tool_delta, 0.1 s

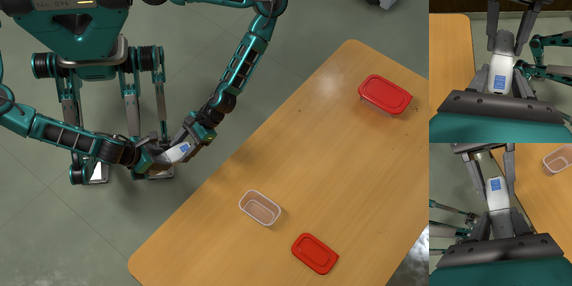R -165 1220 698, 54 78 32, 51 0 -86, 46. L -113 1228 729, -61 71 -36, -51 0 86, 51. Camera 1367, -1 85 52, 100 1 0

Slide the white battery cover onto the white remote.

R505500504500500500491 L504500504500500500490
